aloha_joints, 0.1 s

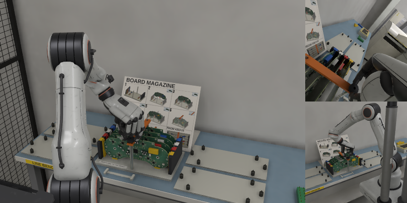R joints -23 21 105 -61 88 104, 559 68 162, 0 -1 -100, 0 -100 1, 11, tips 19 43 176, 23 88 178, 10 62 92, -14 58 82, -31 58 74. Torso joints 557. Base. Camera -508 -430 920, 83 32 -45, 35 -94 -1
[-0.402, 0.372, 1.834, -1.071, 1.533, 1.807, 0.08, 0.019, 0.043, 0.176, 0.023, 0.088, 0.178, 0.010, 0.062, 0.092, -0.014, 0.058, 0.082, -0.031, 0.058, 0.074, 0.557, 0.000, 0.000, 0.000]

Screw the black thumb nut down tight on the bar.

[-0.401, 0.373, 1.832, -1.070, 1.536, 1.804, 0.00, 0.025, 0.057, 0.172, 0.024, 0.075, 0.173, 0.010, 0.063, 0.089, -0.014, 0.059, 0.080, -0.031, 0.059, 0.072, 0.557, 0.000, 0.000, 0.000]
